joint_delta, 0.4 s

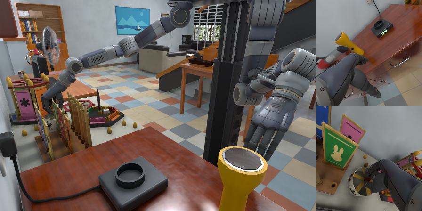R joints 39 61 -73 34 56 -38 7, 680 -404 813, 0 -1 -100, 99 -17 0, 9, tips 15 35 124, 24 57 125, 6 59 125, -10 41 63, -21 40 57. L joints 28 2 22 117 27 -93 -43, 351 379 894, 0 0 -100, -100 0 0, 96, tips 15 12 123, 21 -106 124, 4 -106 125, -13 -107 122, -28 -104 102. Torso joints 619. Base. Camera 829 547 1181, -59 -72 -37, -78 63 1

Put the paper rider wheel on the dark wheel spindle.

R567515471629464436571491t500506499i499497499m500497499r500500497l500500498 L500498500500501502499500 T501 B500500500
